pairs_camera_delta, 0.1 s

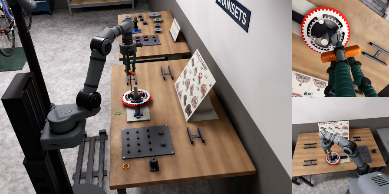R -98 -158 1765, 5 82 57, -98 -8 20, 27. Base. Camera 1070, -5 -82 -57

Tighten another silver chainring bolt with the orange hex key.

position x=+5 y=-1 z=-1 rotation rx=-0.9 ry=-15.4 rz=-10.6 grip=-27
